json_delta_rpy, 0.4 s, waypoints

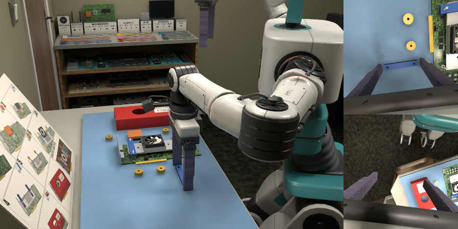R 339 -155 1126, 0 0 -100, 0 100 0, 128. L 311 312 876, 0 0 -100, 46 -89 0, 105. Base. Camera 137 1061 1393, 24 -88 -41, -97 -26 0

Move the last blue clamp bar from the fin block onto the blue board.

{"left": {"position": {"x": 3.7, "y": -1.4, "z": 47.2}}, "base": {"forward": -0.1, "left": 0.0, "turn_left": 0.0}}
